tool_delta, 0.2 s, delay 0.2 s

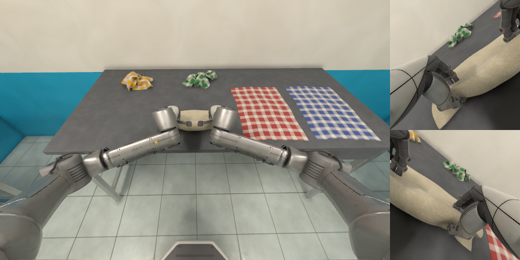R 88 559 548, 0 98 21, -1 -21 98, 26, tips 15 31 134, 25 74 135, 7 73 135, -12 71 131. L -92 560 546, 0 98 21, 1 21 -98, 37, tips 14 -26 134, 25 -78 136, 7 -79 135, -12 -78 132. Base. Head 0 48. Camera 1387, 0 75 67, 100 0 0

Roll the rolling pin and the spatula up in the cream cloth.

R500500502502500500485t501510497i499494499m500496499r500499500 L499501503498500500485t501491498i500505500m500503499r500502500 B500500500 E499500
